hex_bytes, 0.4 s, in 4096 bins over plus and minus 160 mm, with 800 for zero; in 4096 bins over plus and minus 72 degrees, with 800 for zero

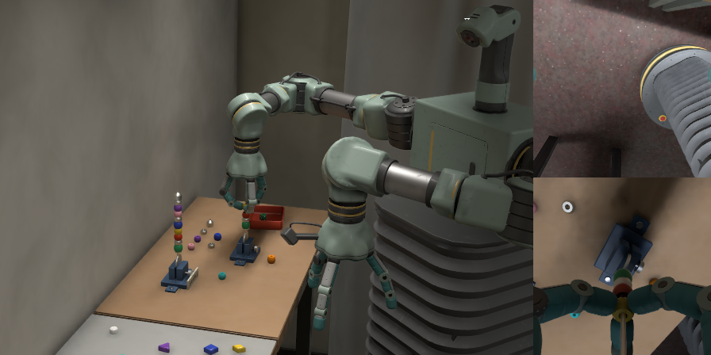R -32 724 1796, 0 100 0, 97 0 -25, 11, tips 0 -13 131, 13 6 131, -11 6 131. L 139 642 1202, 0 100 0, -51 0 86, 142, tips 0 82 147, 71 -41 147, -71 -41 147. Base. Camera 844, 1 34 94, 100 -2 0

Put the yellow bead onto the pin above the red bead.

800802809800800800FFF8008008007EE806805800800800800800800800800800000800800800800800800800800800800800800
